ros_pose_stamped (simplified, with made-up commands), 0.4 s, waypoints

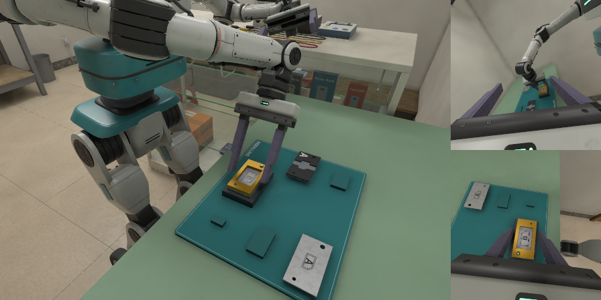R 472 -67 55, 7 -54 -84, -99 -12 0, 69. L 373 243 269, 39 -92 -7, -87 -35 -34, 128. Base. Camera 714 -469 457, -49 64 -59, 80 60 -1
right_pose: {position: {x: 0.4715, y: -0.0667, z: 0.0546}, orientation: {x: 0.716, y: -0.637, z: 0.214, w: 0.188}}
right_gripper: {position: 0.0689}
left_pose: {position: {x: 0.3734, y: 0.2429, z: 0.2690}, orientation: {x: 0.530, y: -0.504, z: 0.626, w: 0.270}}
left_gripper: {position: 0.1280}
base: {forward: 0.0000, left: 0.0000, turn_left: 0.000}

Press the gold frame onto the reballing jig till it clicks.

right_pose: {position: {x: 0.4702, y: -0.0591, z: 0.1093}, orientation: {x: 0.717, y: -0.637, z: 0.211, w: 0.190}}
left_pose: {position: {x: 0.3733, y: 0.2428, z: 0.2690}, orientation: {x: 0.530, y: -0.504, z: 0.626, w: 0.270}}
